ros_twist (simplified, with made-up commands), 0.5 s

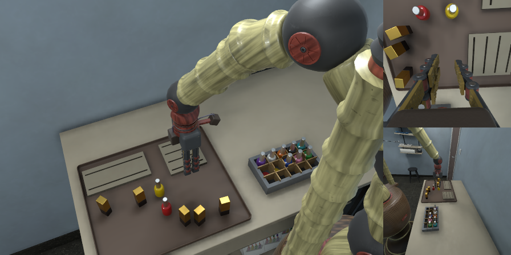R 375 374 137, 0 0 -100, 93 36 0, 28. Base. Camera -234 344 1011, 65 2 -76, -1 -100 -3

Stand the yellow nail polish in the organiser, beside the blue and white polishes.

twist: {linear: {x: -0.036, y: 0.166, z: -0.039}, angular: {x: 0.00, y: 0.00, z: 0.00}}
gripper: {position: 0.028}
cmd_vel: {linear: {x: 0.000, y: 0.000}, angular: {z: 0.000}}
